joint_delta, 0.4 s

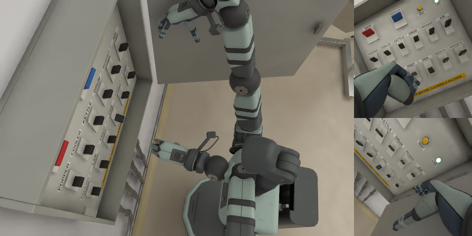R joints 170 8 -10 17 4 -115 -16, 359 -303 1543, 0 0 -100, 100 0 0, 81, tips 13 -10 103, 18 89 104, 3 90 105, -11 90 102. L joints 170 10 88 119 78 6 43, 380 -58 1343, 64 -40 -66, -76 -20 -61, 0, tips 18 -37 68, 15 -40 105, 5 -37 62, -8 -34 55. Torso joints 737. Camera 270 189 2125, 8 -39 -92, -98 -19 0

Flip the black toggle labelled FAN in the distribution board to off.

done
